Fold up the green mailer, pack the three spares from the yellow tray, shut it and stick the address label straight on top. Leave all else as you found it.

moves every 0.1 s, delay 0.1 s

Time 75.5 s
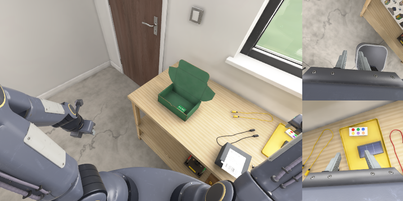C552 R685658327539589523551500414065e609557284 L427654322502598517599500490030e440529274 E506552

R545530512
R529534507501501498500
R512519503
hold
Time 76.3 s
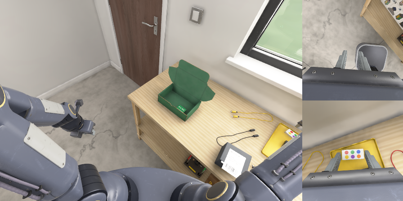C552 R707669332544587524548500413065e620578289 L427654322502598517599500490030e440529274 E506552

R498499500
hold
hold
hold
R500508500500501500533
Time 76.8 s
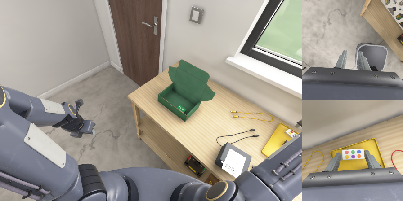C552 R707669332544587524548500413065e620578289 L427654322502598517599500490030e440529274 E506552

R502518501
R502522500
R500521500
R499519499
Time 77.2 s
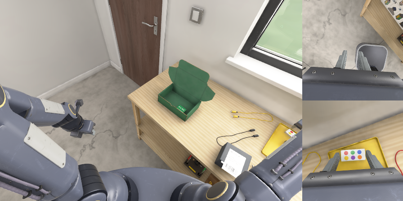C552 R707676332544587523548500412079e622583290 L427654322502598517599500490030e440529274 E506552

R499518499
R499516499
R499512500
R499506499
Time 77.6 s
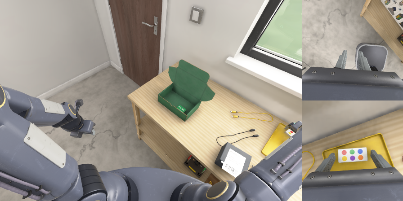C552 R707684332544587523548500412098e623588291 L427654322502598517599500490030e440529274 E506552

hold
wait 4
R499498499
hold
hold
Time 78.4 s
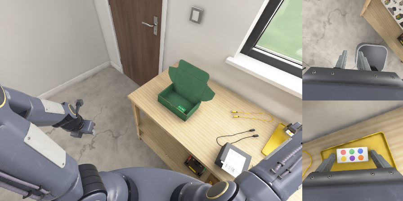C552 R707686332544587523548500412098e624590291 L427654322502598517599500490030e440529274 E506552

hold
R499498500501500500484
hold
hold
hold
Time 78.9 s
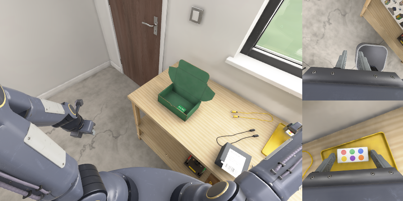C552 R707686332544587524548500412091e624589291 L427654322502598517599500490030e440529274 E506552

hold
hold
R499499499500500500495
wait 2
R499491499
R499481499
R498459499
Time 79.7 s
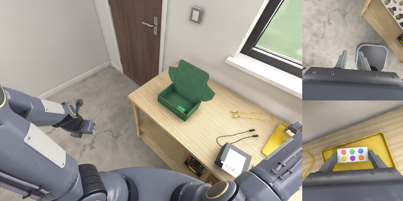C552 R707685332544587524548500412085e624589290 L427654322502598517599500490030e440529274 E506552

R493443498
R478441495500499500500
R460452491500498500500
R446474487499497500500
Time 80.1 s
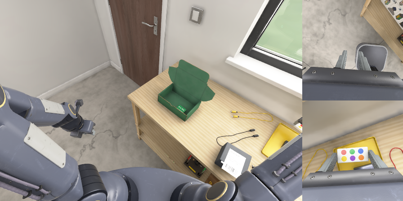C552 R701662331544586525549500413085e618572288 L427654322502598517599500490030e440529274 E506552

R436489485499496500500
R432498484500496500500
R432499484500496500500
R433500485500496501500
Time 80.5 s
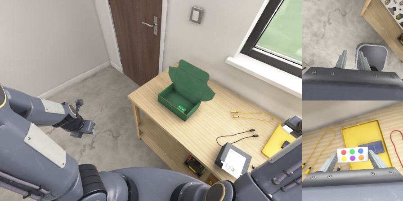C552 R675658325543586527553500415085e605552282 L428654322502599517599500490030e440529274 E506552

R432500486500496501500
R431500488500497500500
R431500492499497500500
R433500499499496500500
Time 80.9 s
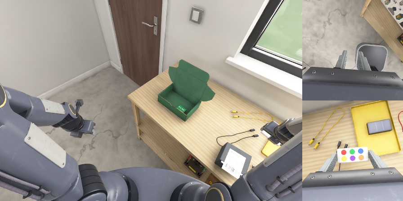C552 R646658320541586529558500418085e591541278 L428654322502598517599500490030e440529274 E506552

R434500505500496500500
R435500512500497500500
R436499520500496500500
R440499528500496500500
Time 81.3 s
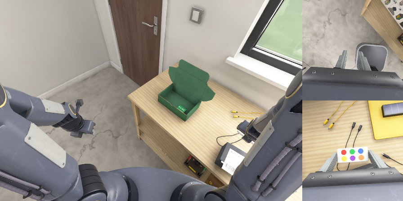C552 R618658323540587531562500421085e571536284 L428654322502598517599500490030e440529274 E506552

R440499535500496500500
R444499540500496500500
R446499544500496500500
R452499546500496501500
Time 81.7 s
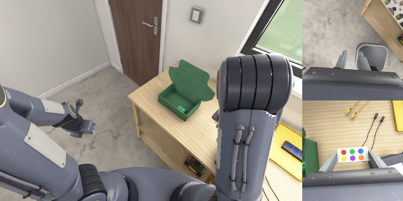C552 R593658338538586533566499425085e544539291 L428654322502598517599500490030e440529274 E506552

R455499550501496501500
R460500554501496501500e460527511
R464500557500496500500
R469499559500497500500
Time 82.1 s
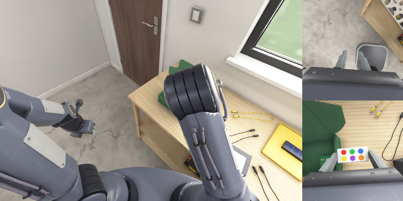C552 R576658357536587535569500428085e522549296 L428654322502598517599500490030e440529274 E506552

R474500560
R477506559
R480510553
R488508533
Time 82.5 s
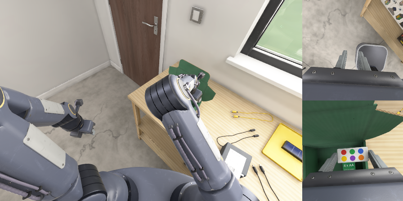C552 R562659386536587535571499430085e513565304 L428654322502598517599500490030e440529273 E506552

R497502510
hold
hold
hold
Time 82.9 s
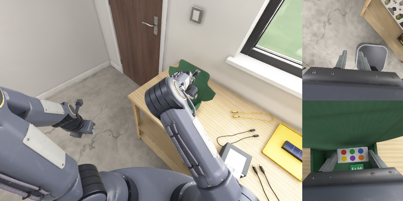C552 R560661392535587535571500430085e512571309 L428654322502598517599500490030e440529273 E506552

hold
R502500499
R503500499
R503500499
hold
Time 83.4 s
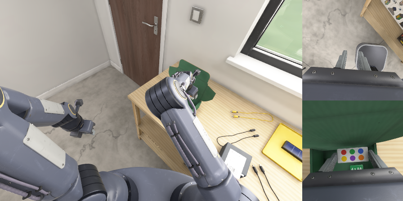C552 R561661392535587535571500430085e512571309 L428654322502598517599500490030e440529273 E506552

R501499499
hold
R501506499
R500527499
R500546499
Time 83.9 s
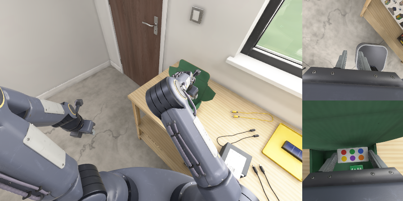C552 R561661392535587535571500430085e513571309 L428654322502598517599500490030e440529273 E506552

R501548499
R500542499
R500528499
R501516498
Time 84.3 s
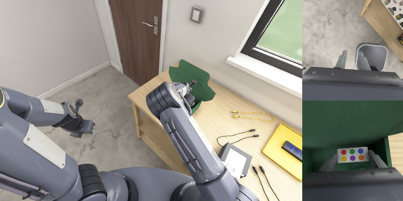C552 R561681392535587535571499430085e512582315 L428654322502598517599500490030e440529273 E506552

R500507498
hold
hold
R501499499500500500510
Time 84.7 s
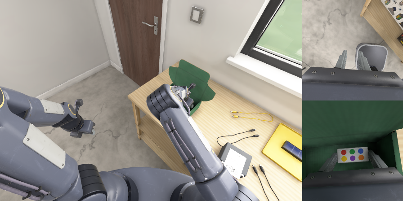C552 R561686391535587535571500430085e513585316 L428654322502598517599500490030e440529273 E506552

R501499499500500500508
hold
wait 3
R501498499
R501479499
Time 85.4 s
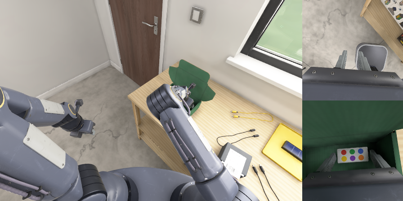C552 R561685391535587535571500430093e513585316 L428654322502598517599500490030e440529273 E506552

R501452499e497472486
R502438493500502500500
R507440483500506500500
R515458465499512501500
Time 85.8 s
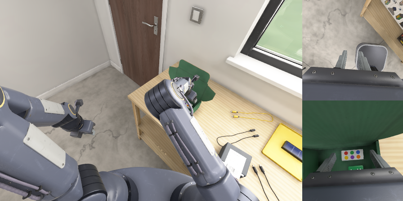C552 R561666390536587535570500428093e512575311 L428654322502598517599500490030e440529273 E506552

R522481447499517502500
R528495438499519502500
R531498435499520501500
R534500437499520501500
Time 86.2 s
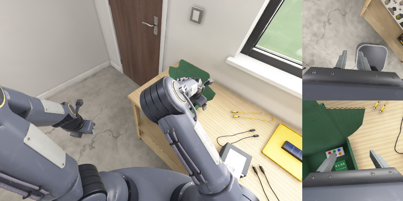C552 R571658368541588525551501414093e510563301 L428654322502598517599500490030e440529273 E506552

R538500439499521502500e505491495
R544500444499520502500
R548500447499520502500
R551500451499520502500
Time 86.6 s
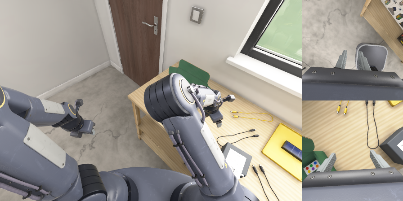C552 R588658343544589511523501403093e513558298 L428654322502598517599500490030e440529273 E506552

R553500455499520502500
R555500459499519502500
R558500461500519502500
R560499466500519501500
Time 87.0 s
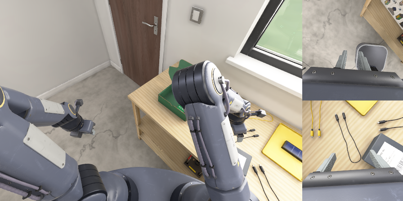C552 R611658325542591498494500400093e528554305 L428654322502598517599500490030e440529273 E506552

R560499472500519501500
R563499477500519502500e551515521
R564500481501519502500e553520520
R564500487501518501500
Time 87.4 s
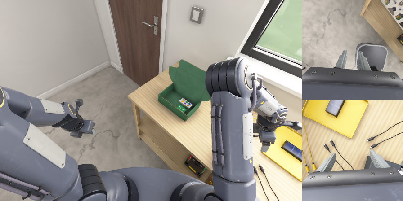C552 R637658314536592486466500406093e550557313 L428654322502598517599500490030e440529273 E506552

R566499491501519501500
R565500495501518501500
R567500497502519501500
R564500499502518501500
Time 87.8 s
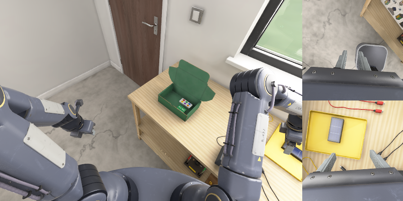C552 R665658310529593478442499419093e574569319 L428654322502598517599500490030e440529273 E506552

R565499500502518501500
R556513500501514501500e556546485
R541533499501507500500e544548487
R524534500501503499500
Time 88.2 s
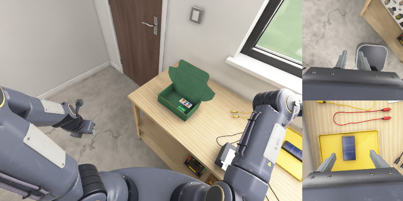C552 R690662310522594473424499435093e600586315 L427654322502598517599500490030e439529274 E506552

R510518500
hold
hold
hold
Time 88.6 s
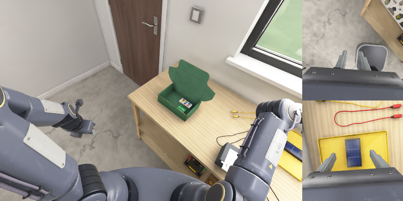C552 R695669310522594474423500436093e607596312 L427654322502598517599500490030e440529273 E506552

R499499500
hold
R497498500
hold
hold
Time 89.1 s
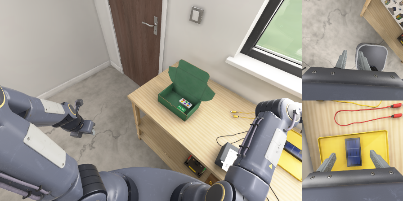C552 R694669311522594474424500436093e606596313 L427654322502598517599500490030e440529273 E506552

hold
R499510498500500500477
R498521497
R498525497
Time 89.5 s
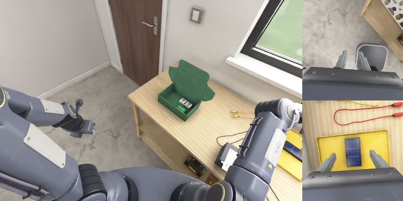C552 R694672311522594474424500436093e607596313 L427654322502598517599500490030e440529273 E506552

R499522499
R499520499
R500517499
R500514499
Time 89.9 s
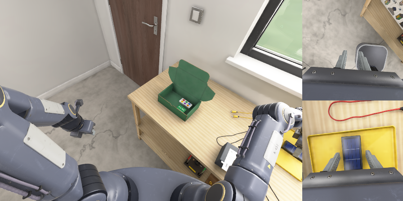C552 R694681310522594474423500436070e607602313 L427654322502598517599500490030e440529273 E506552

R499511499
R499505500
hold
R499499499
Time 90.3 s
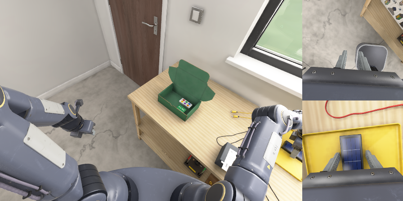C552 R694686310522594474423500436070e608605313 L427654322502598517599500490030e440529273 E506552

R499499499
R499499500500500500484
hold
hold
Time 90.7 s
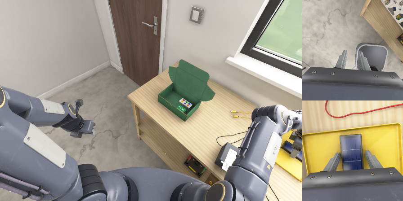C552 R694686310522594474423500436070e608605313 L427654322502598517599500490030e440529273 E506552

hold
hold
hold
R499499499500500500494
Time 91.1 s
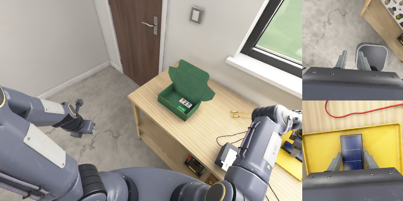C552 R694686310522594474423500436058e608605313 L427654322502598517599500490030e440529273 E506552

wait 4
R499499498
hold
hold
hold
R500491499
R499481499
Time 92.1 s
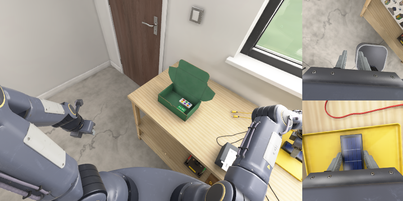C552 R694686310522594474423500436058e608605313 L427654322502598517599500490030e440529273 E506552

R498459500
R494441500500498500500e487464503
R478440501500492500500e470454510
R459453502500487500500
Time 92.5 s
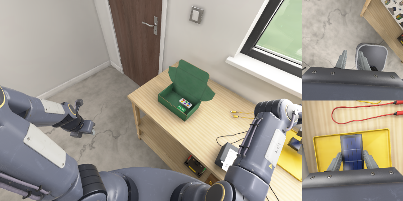C552 R693671310523594474424500435058e605595313 L427654322502598517599500490030e440529273 E506552

R442472504500483500500
R433489504500481500500
R429498504499480500500e439459502
R431499504499480500500e444465496
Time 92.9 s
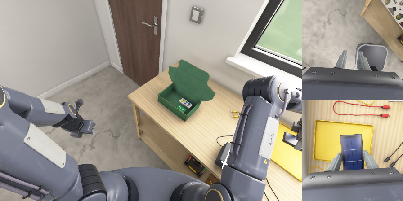C552 R671658312528594481442501419058e583572317 L427654322502598517599500490030e440529273 E506552

R430500507499479501500e445466489
R432500509500480501500e449470484
R433500514500480500500e451475483
R433499519500480500500e451479481
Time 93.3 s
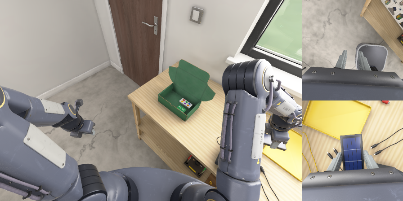C552 R646658314532594488465500406058e560557313 L428654322502599517599500490030e440529273 E506552

R434499524499480500500e452486482
R437500527499480501500e455492483
R440500533500480501500
R442500537501480501500
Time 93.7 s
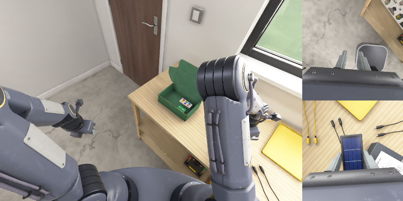C552 R614658325535594499499500400058e539551305 L428654322502598517599500490030e440529273 E506552

R443499540500479500500
R444499542500479500500
R446500543500480500500
R447500545501479501500
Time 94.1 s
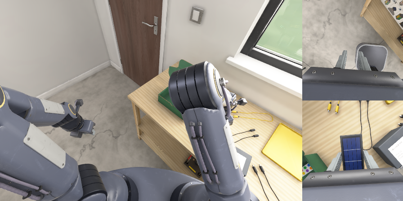C552 R589658342533594510529499404058e524551299 L428654322502598517599500490030e440529273 E506552

R448499548501479501500
R451499549500479501500e486513504
R453500552500479500500
R455500554500481500500
